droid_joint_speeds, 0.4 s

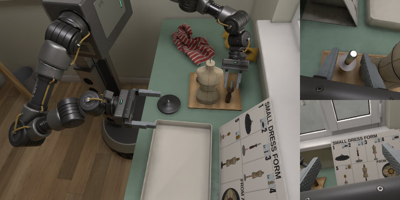R joints -27 54 35 144 -24 -27 -108, 461 -406 1161, 98 20 -7, 20 -98 4, 110. L joints 76 -5 -91 22 -53 33 -144, 681 -53 914, 4 -71 -71, -100 -5 0, 41. Torso joints 787. Camera 657 -747 1745, -31 51 -80, 93 33 -14

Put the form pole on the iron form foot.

[0.00, 0.00, 0.00, 0.00, 0.00, 0.00, 0.00, 0.00, 0.01, -0.03, -0.07, -0.05, 0.04, 0.07, 0.03, 0.99, 0.000]
